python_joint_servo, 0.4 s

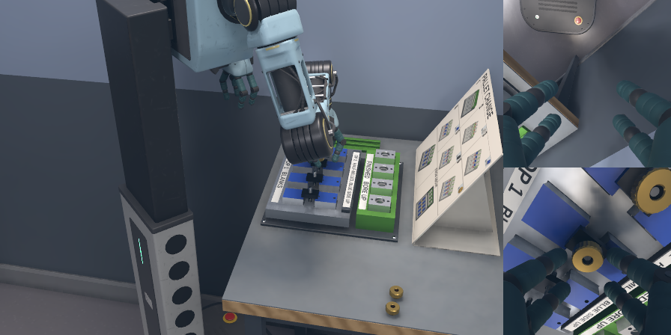R joints 3 25 -48 111 14 -101 55, 302 -130 48, -1 -14 -99, 100 -7 1, 34, tips 19 -25 131, 19 25 131, -19 25 131, -19 -25 131. L joints -15 43 -33 136 24 -97 -35, 242 182 104, 0 0 -100, -7 100 0, 52, tips 19 34 131, 19 -34 131, -19 -34 131, -19 34 131. Torso joints 939. Base. Camera -548 -1219 922, 42 72 -55, 85 -52 -3
right.servo_j([0.057, 0.428, -0.830, 1.945, 0.241, -1.767, 0.957])
right.gripper.move(0.034)
right.move_thumb(0.019, -0.025, 0.131)
right.move_index(0.019, 0.025, 0.131)
right.move_middle(-0.019, 0.025, 0.131)
right.move_ring(-0.019, -0.025, 0.131)
left.servo_j([-0.256, 0.745, -0.581, 2.381, 0.425, -1.693, -0.609])
left.gripper.move(0.052)
left.move_thumb(0.019, 0.034, 0.131)
left.move_index(0.019, -0.034, 0.131)
left.move_middle(-0.019, -0.034, 0.131)
left.move_ring(-0.019, 0.034, 0.131)
torso.move(0.939)
base.move(0.000, 0.000, 0.000)

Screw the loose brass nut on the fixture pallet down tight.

right.servo_j([0.263, 0.610, -1.090, 1.989, 0.371, -1.569, 0.115])
right.gripper.move(0.035)
right.move_thumb(0.019, -0.026, 0.131)
right.move_middle(-0.019, 0.024, 0.131)
left.servo_j([-0.255, 0.745, -0.581, 2.380, 0.425, -1.694, -0.609])
